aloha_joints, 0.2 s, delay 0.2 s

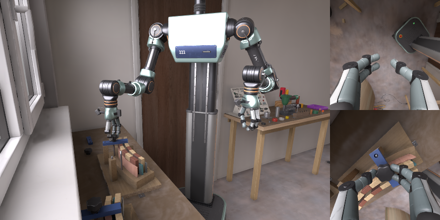R joints 16 9 84 8 -100 168, 503 -295 956, 0 0 -100, -98 -19 0, 29, tips 0 -26 145, 12 20 146, -12 19 146. L joints -19 27 131 27 -108 60, 305 298 1018, 0 0 -100, -75 -66 1, 23, tips 0 21 145, 12 -19 146, -12 -19 146. Torso joints 911. Base. Camera 1266 289 1320, -90 -37 -25, -38 93 -1
[-0.326, 0.467, 2.283, 0.471, -1.886, 1.040, 0.19, 0.000, 0.021, 0.145, 0.012, -0.019, 0.146, -0.012, -0.019, 0.146, 0.277, 0.152, 1.471, 0.148, -1.747, 2.937, 0.23, 0.000, -0.026, 0.145, 0.012, 0.020, 0.146, -0.012, 0.019, 0.146, 0.911, 0.000, 0.000, 0.000]

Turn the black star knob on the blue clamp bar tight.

[-0.324, 0.466, 2.281, 0.470, -1.887, 1.038, 0.19, 0.000, 0.022, 0.145, 0.012, -0.019, 0.146, -0.012, -0.019, 0.146, 0.283, 0.150, 1.463, 0.146, -1.747, 2.938, 0.28, 0.000, -0.030, 0.145, 0.012, 0.024, 0.146, -0.012, 0.023, 0.147, 0.911, 0.000, 0.000, 0.000]
